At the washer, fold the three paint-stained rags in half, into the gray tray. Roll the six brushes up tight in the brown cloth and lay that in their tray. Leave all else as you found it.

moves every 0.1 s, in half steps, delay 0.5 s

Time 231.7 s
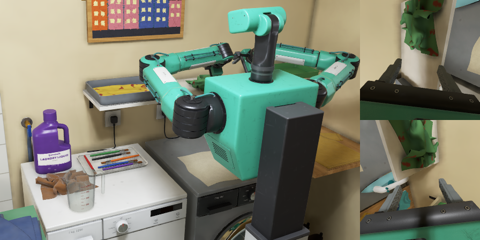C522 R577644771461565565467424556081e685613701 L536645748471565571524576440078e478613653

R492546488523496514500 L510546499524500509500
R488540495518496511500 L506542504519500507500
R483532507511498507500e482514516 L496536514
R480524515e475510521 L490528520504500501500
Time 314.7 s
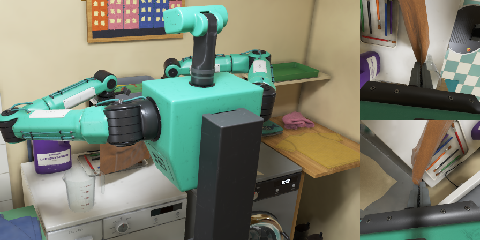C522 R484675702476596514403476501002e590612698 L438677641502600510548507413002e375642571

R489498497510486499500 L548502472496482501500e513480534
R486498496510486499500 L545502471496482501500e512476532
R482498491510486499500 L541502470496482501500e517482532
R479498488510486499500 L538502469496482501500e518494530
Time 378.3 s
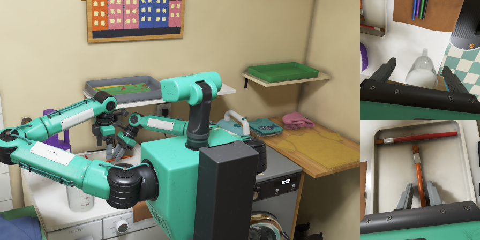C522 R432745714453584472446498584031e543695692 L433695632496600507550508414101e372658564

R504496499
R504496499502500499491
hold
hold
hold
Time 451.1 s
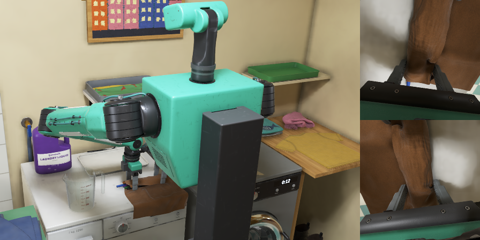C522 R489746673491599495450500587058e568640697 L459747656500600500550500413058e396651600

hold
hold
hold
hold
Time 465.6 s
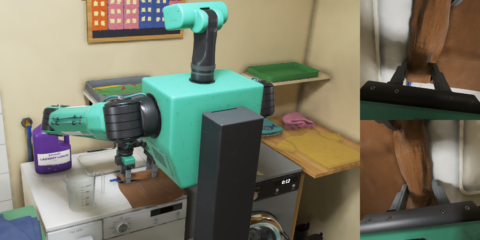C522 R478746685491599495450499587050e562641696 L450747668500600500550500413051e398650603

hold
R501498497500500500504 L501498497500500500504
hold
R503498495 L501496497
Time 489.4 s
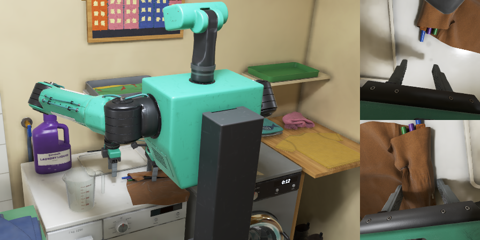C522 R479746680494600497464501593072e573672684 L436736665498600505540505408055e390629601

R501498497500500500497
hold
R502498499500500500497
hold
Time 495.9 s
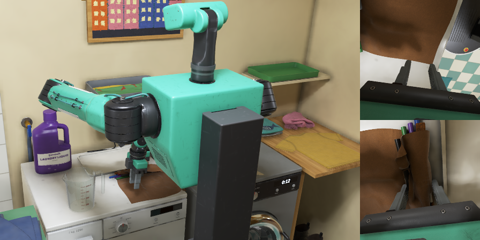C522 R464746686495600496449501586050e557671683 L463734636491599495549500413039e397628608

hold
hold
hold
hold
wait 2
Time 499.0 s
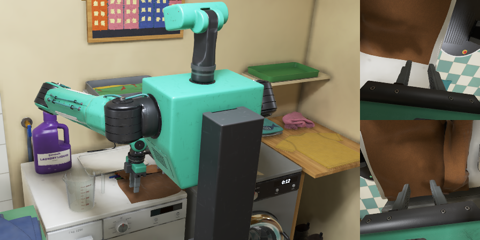C522 R493735672497600498450500587037e584666687 L464736632495600497549500413033e394630605

R529508474501500497500 L500506494501500497497
R515504487 L501502496500500500497
R504500494500500500497 L499500498
hold
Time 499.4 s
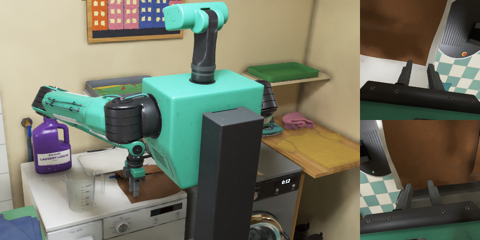C522 R508738661499600500450499587033e596668684 L464739629498600500549501413033e393633603

hold
hold
hold
R499502498 L501502497
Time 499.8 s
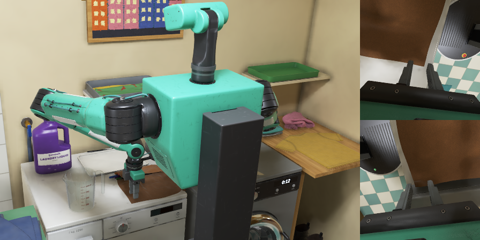C522 R514740657500600501450499587033e601669682 L464741628499600501549501413030e392635601

R501508497 L501506497
R503514497 L501512497
R505516496 L499518498
R504518494 L499520496
R504520494 L501520496
R503516497 L501514497
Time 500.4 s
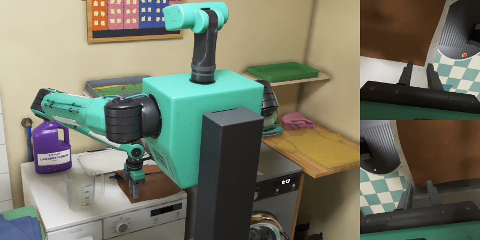C522 R514741657500600501450499587030e601669682 L464741628499600501549501413030e392635602

R503508497 L501508497e498516492
R501502497 L501504497
hold
hold
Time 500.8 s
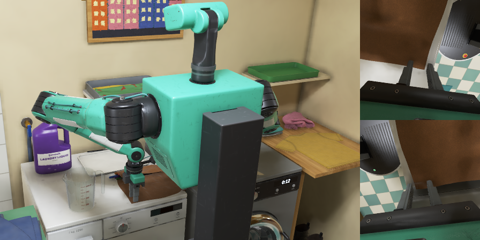C522 R514745656499600501450499587030e602670681 L464745628499600500549501413030e392637602

hold
hold
hold
L499498498
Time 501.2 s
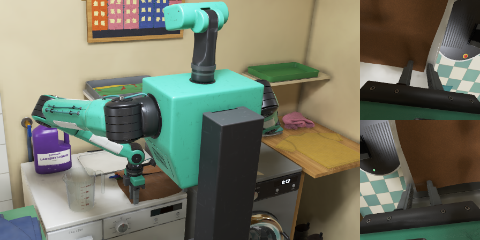C522 R515747656500600501450499587030e602671680 L464747628499600500549501413030e393640601

hold
hold
hold
hold
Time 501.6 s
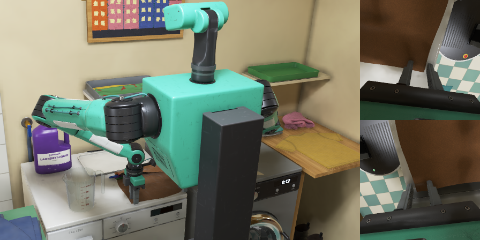C522 R515747656500600501450499587030e602671680 L464747628499600500549501413030e393641601

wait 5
R501500497
R501502497 L501502497
R499504498
R499504498
R501504497 L499500498
R501504497 L499502498
hold
hold
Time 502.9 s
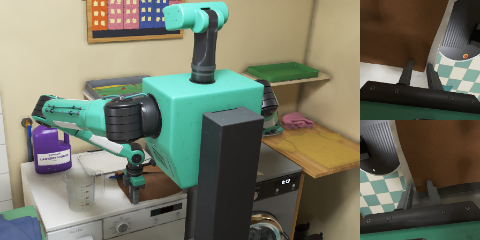C522 R515747656499600501450499587030e602671680 L464747628499600500549501413030e393641601

hold
hold
hold
hold
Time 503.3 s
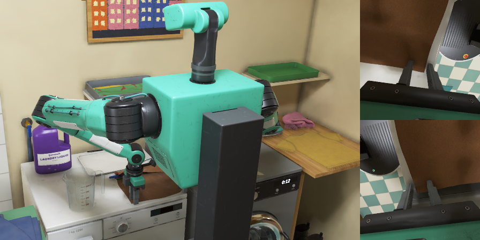C522 R515747656499600501450499587030e602671680 L464748628499600501549501413030e393641601

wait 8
R501504497500500500500 L499502498502500499500
R500504500503500501496 L500502500504500501497
L498504501
R500504500500500500492 L497504503500500500494
R499504503 L496502506
R499504503500500500494 L497502505500500500496
R499504503 L497504503
R499504503499500498497 L497502503502500499496
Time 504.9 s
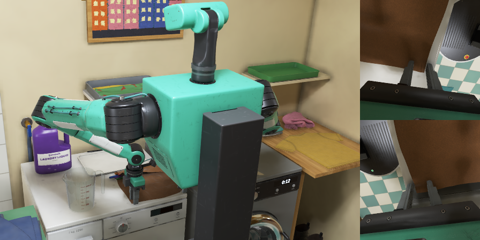C522 R515747656499600502450497587026e602672680 L464748628499600502549503413027e392641600

R497504505 L497502503
R497504505500500500496 L497502503500500500496
L497504503
R499504503500500500497 L497504503500500500497
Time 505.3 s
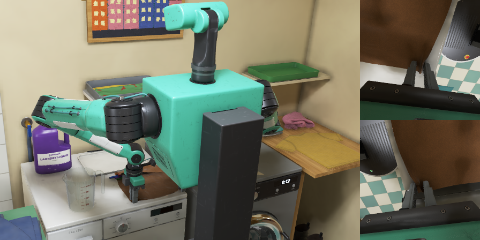C522 R514747657498600503450497587016e602671680 L464748629499600502549502413017e392641600

R499504504 L497502503
R497504505 L496502506
R499504504
R499504503 L497504503
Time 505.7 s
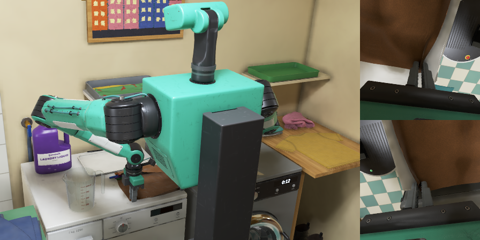C522 R514747658499600503450497587008e601671680 L463748630499600502549503413008e392641600

hold
hold
hold
L499502498
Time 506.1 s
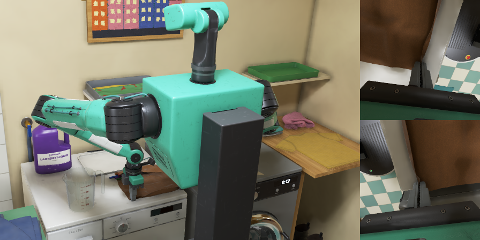C522 R513747659499600503450497587002e601671681 L463747631499600502549503413002e392640600

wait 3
R502502499
R502500499498500501500 L499500498
R502496499 L499494498
R502490499 L501490496
R503486495 L504488492
R505486490500502500500 L505488488
R508488485503502501500 L507490483501500502500
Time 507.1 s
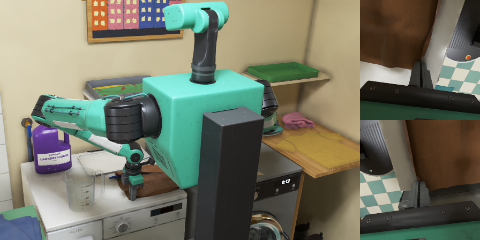C522 R513747659499600503450497587002e601671681 L462747631499600502549503413002e392640600

R510490480503500503500 L510492480503500503500
R512492477505500503500 L513494475505500503500
R513494475508500504500 L514494472508500504500
R514494472508500504500 L514494470508500504500
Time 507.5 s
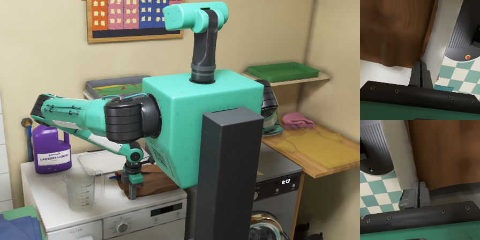C522 R513746659499600502450498587002e601671681 L463746631499600502549503413002e392639600

R517496469505500503500 L516496470505500503500
R517496469 L517498467
R517498469503500501500 L517498467503500501500e508510504
R519498467 L519498467e508510504
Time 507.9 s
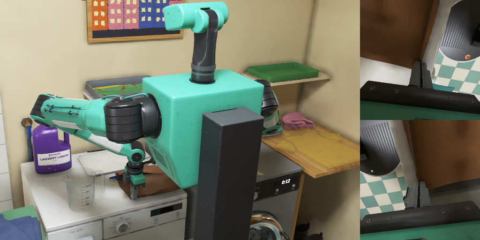C522 R515744655497600504451495587002e603671680 L465744627497600504549505413002e392640600

R520500464 L520498464e507514502
R520500464 L517500463e506516500
R518498465 L518500465e506516500
R519498467 L518500465e506516500
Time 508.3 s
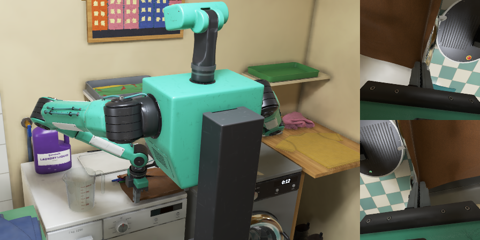C522 R519743650495600508451491587002e606672678 L468744621495600508549509413002e392643599

R518500465 L518500465e509518501
R517500467 L517500467
R515498474 L514498472
R511498482 L510498480
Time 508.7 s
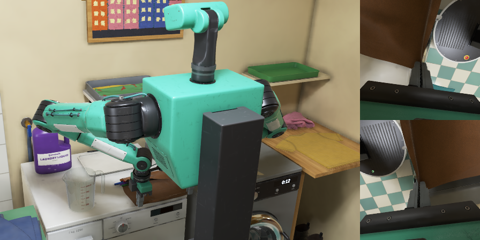C522 R523743642494599508451490587002e608674676 L472743614495599509549511414002e393645600

R508500487 L506500487
R504500492 L504500492
hold
hold
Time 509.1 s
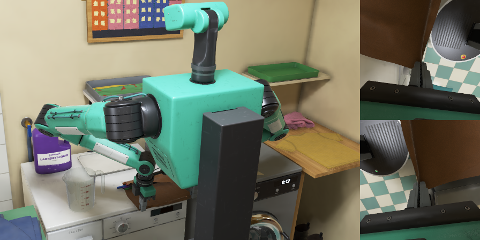C522 R526743636494599508451490586002e610676674 L475743607495599509549511414002e395649600

hold
hold
R499492498 L498494501
R498486501503500501500 L497488503503498501500
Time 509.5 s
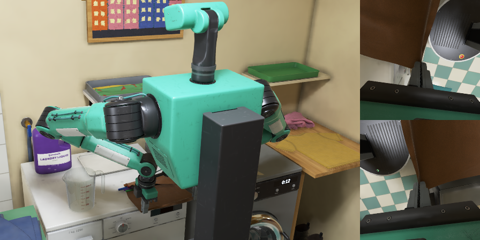C522 R528743633495599508451490587002e611676673 L477743604495599509549511413002e396651600

R496478506504500501500 L496478506
R494470508504500501500 L494468508505500503500
R493460511507500502500 L492460513506500504500
R492454513508500504500 L490456516506500504500e494464508
R490454516507500502500 L488456516505500503500e491460505
R490456516505500503500 L489456518505500503500e490462503
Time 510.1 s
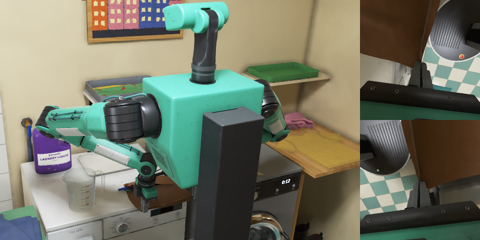C522 R528742633494599509451489586002e611676673 L477742605494599510549511414002e395650600

R487456519505500503500 L487456519505500503500e490462501
R488456521 L486458521
R486458521503500501500 L486458521503500501500
R486460523503500501500 L486458523503500501500
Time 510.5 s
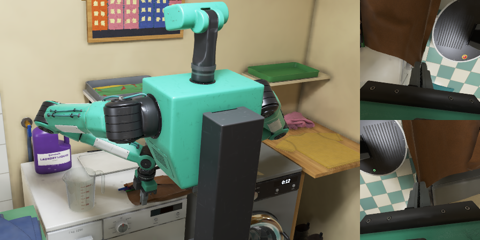C522 R526734636492599513451485586002e610674675 L475735608492599513549515414002e394645601

R485462524503500501500e488474521 L485462524503500501500
R483462526503500501500 L483464526503500501500
R482466529 L482466529
R483470531 L481470531
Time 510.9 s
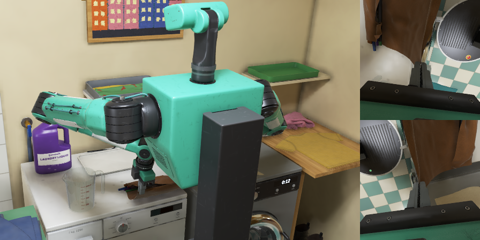C522 R524725640491598516451481585002e608671678 L473726612491598516549519415002e392637601

R481472531 L481472531
R479472534 L479472532
R479474534 L479474534e491466492
R479478534 L478478536
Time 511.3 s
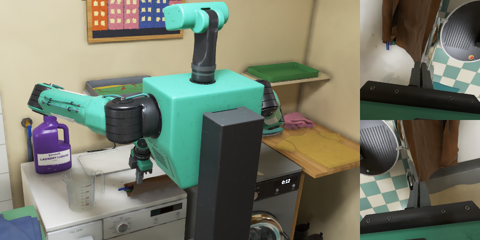C522 R520717646490598518452480585002e606666682 L469717618490598518549520415002e390629600

R478482536500500500500 L477482535
R476486537497500499500 L476486537498500501500
R474488538 L474488538497500499500
R474490538497500499500 L474490538497500499500
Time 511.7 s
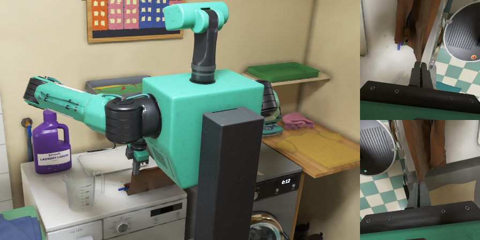C522 R516711653490598518451479585002e604662685 L465711625490598518549520415002e387622597

R474492538497500499500 L474492538497500499500
R476494537497500499500 L476496537497500499500
R476498537497500497500 L476498537497500497500
R476500537497500497500 L474500538497500497500e503494501
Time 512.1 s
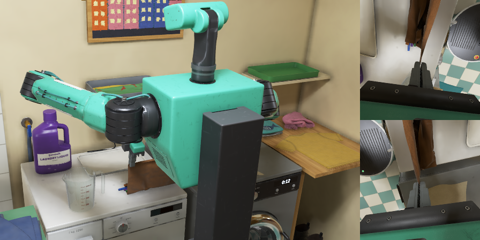C522 R511707661490598517451481585002e602658687 L460708633490598517549520415002e386617596

R474502538497500499500 L474502538496500499500
R474506538497500499500 L474506538496500499500
R476510537497500499500 L476510535
R476512535497500499500 L476512535497500499500
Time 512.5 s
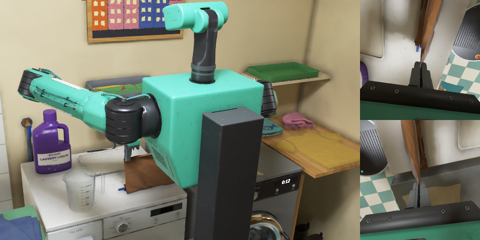C522 R506706670492599515451483586002e599656689 L455706642491599515549517415002e385615594

R477514533497500499500 L476514535497500499500
R477518533 L477518533
R477522533 L477522533
R479524532500500500500 L479524532500500500500
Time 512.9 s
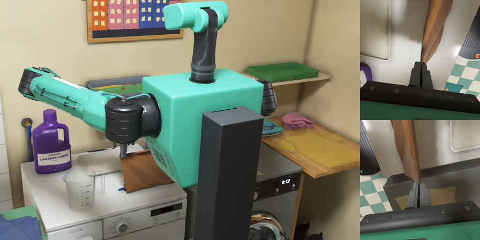C522 R500707679494599512451486586002e595656690 L449707651493599511549513414002e385614595

R480528530 L480526530
R481530525500500500500 L481528527e511518513
R484528522e479506500 L484528522e511516513
R487524519 L487524519
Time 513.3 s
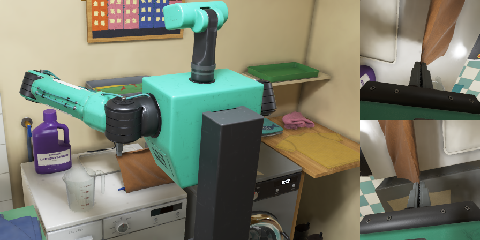C522 R495710687495599510451489586002e590656691 L444711658494599509549511414002e386617596

R492516513 L489518512
R496512506 L494512506
hold
R500498500
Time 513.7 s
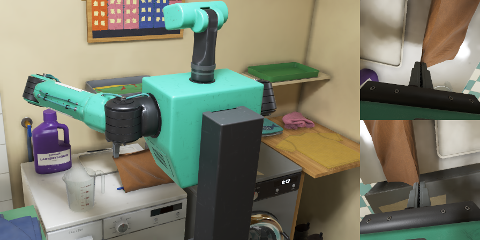C522 R491716693495599509451489586002e586659690 L439717665494599509550511414002e387621598

hold
hold
hold
L499498498
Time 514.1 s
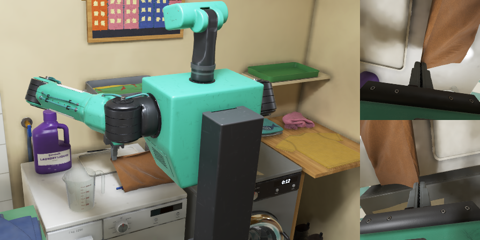C522 R488721697495599509451489586002e584659690 L437722669494599509550511414002e389623599

hold
R500502500 L500502500
R499508503 L499506503
R497514503 L497514505
R496520506 L494520506
R492526509 L492526509
R491530511 L491528511
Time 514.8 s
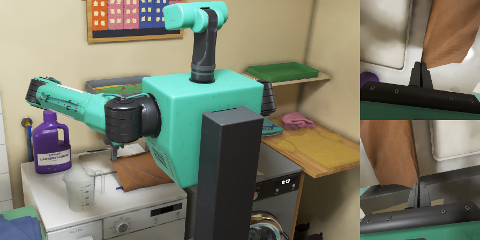C522 R488721697495599510451489586002e584659690 L437722669494599509550511414002e389624599

R493530511 L493532511
R495532510 L493532511
R494532508 L494532508e511522509
R494532506 L496532506e511518509
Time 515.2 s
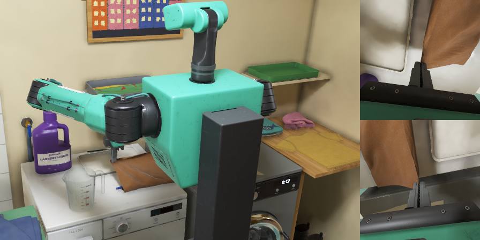C522 R488724698495599510451489586002e583661690 L436725670494599509550511414002e389626600

R495532504500500500500 L495532504500500500500e514524512
R499534503 L497534503e513526508
R501530502 L500530500
R500524500 L502524499
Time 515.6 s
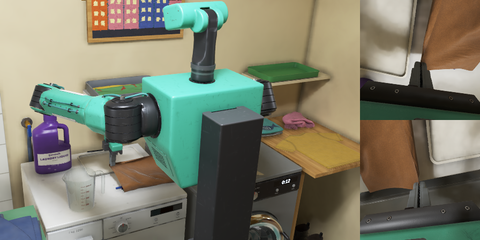C522 R486731701495599509451489586002e581663689 L434732673494599509550511414002e391631602

R501516497 L501518497
R501510497 L499510498
R501504497 L499502498
hold
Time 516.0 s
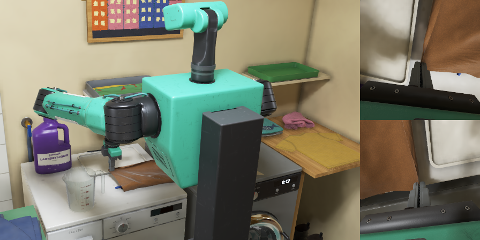C522 R485739702495599509451490586002e578666687 L433739674495599509550510414002e393635603

hold
R499498498
R499498498500500500504 L499498498500500500504
hold
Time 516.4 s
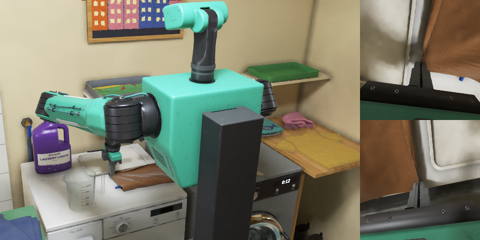C522 R485743703495599509451490586002e578668686 L434744674495599509549510414002e395638604

R500496500500500500508 L500498500500500500508
R499496503501500502500 L499496503502500499500
R497494503503500501506 L499494503503500501506
R497494503 L497494503
R497492503503500501503 L497492503503500501503
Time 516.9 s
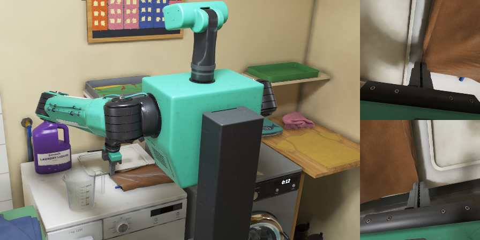C522 R485743703495599509451490586002e578668686 L434744674495599509549510414002e395638604

R499492503 L497492503
R499490503503500501504 L499490503503500501504
R498486501503500501500 L501486502503500501500
R499480498503500501508 L502480499503500501508
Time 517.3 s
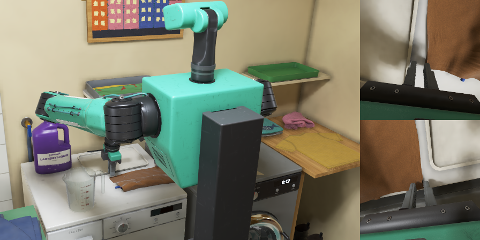C522 R485743703495599510451489586016e578668686 L433743675494599510550511414016e395638604

R499472492503500501500 L506474494503500501500
R500468481501500502514 L515470487500500500514
R500470462496500501500 L531472478497500499500e499482503
R501476445492500501514 L543476469495500497514e505486509
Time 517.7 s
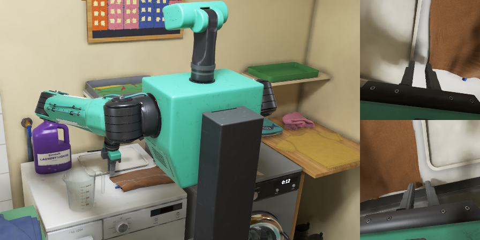C522 R484742704494599511451487586023e578667687 L432742676494599511549513414023e394637604

R501482432489500499500 L553482462492500496500e504488507
R504488427487500500512e499504498 L555486457490500495512
R507496424487500500500e505506496 L554494453490500495500
R513502424489500499510 L551502450492500494510
